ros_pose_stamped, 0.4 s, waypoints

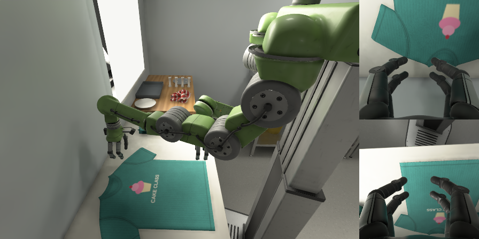R 267 -16 130, 0 -1 -100, -29 96 0, 48, tips 18 -32 146, 18 32 147, -18 32 147, -18 -32 147. L 637 110 131, 0 0 -100, -30 96 0, 48, tips 18 32 147, 18 -32 147, -18 -32 147, -18 32 147. Base. Camera 158 609 711, 28 -80 -53, -94 -33 1
right_pose: {position: {x: 0.2666, y: -0.0160, z: 0.1302}, orientation: {x: 0.148, y: -0.989, z: 0.003, w: 0.001}}
right_gripper: {position: 0.0477}
right_thumb: {thumb_x: 0.0184, thumb_y: -0.0320, thumb_z: 0.1463}
right_index: {index_x: 0.0184, index_y: 0.0317, index_z: 0.1465}
right_middle: {middle_x: -0.0184, middle_y: 0.0317, middle_z: 0.1465}
right_ring: {ring_x: -0.0184, ring_y: -0.0318, ring_z: 0.1465}
left_pose: {position: {x: 0.6366, y: 0.1099, z: 0.1307}, orientation: {x: -0.150, y: 0.989, z: -0.001, w: 0.001}}
left_gripper: {position: 0.0477}
left_thumb: {thumb_x: 0.0184, thumb_y: 0.0318, thumb_z: 0.1471}
left_index: {index_x: 0.0184, index_y: -0.0319, index_z: 0.1467}
left_middle: {middle_x: -0.0184, middle_y: -0.0319, middle_z: 0.1467}
left_ring: {ring_x: -0.0184, ring_y: 0.0320, ring_z: 0.1468}
base: {forward: 0.0000, left: 0.0000, turn_left: 0.000}

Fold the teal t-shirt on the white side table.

right_pose: {position: {x: 0.2532, y: -0.0098, z: 0.0762}, orientation: {x: 0.153, y: -0.988, z: -0.001, w: 0.001}}
right_gripper: {position: 0.0486}
right_thumb: {thumb_x: 0.0184, thumb_y: -0.0320, thumb_z: 0.1467}
right_index: {index_x: 0.0184, index_y: 0.0321, index_z: 0.1466}
right_middle: {middle_x: -0.0184, middle_y: 0.0321, middle_z: 0.1466}
right_ring: {ring_x: -0.0184, ring_y: -0.0321, ring_z: 0.1466}
left_pose: {position: {x: 0.6381, y: 0.1168, z: 0.0770}, orientation: {x: -0.153, y: 0.988, z: 0.001, w: 0.000}}
left_gripper: {position: 0.0474}
left_thumb: {thumb_x: 0.0184, thumb_y: 0.0316, thumb_z: 0.1471}
left_index: {index_x: 0.0184, index_y: -0.0316, index_z: 0.1467}
left_middle: {middle_x: -0.0184, middle_y: -0.0316, middle_z: 0.1467}
left_ring: {ring_x: -0.0184, ring_y: 0.0319, ring_z: 0.1469}
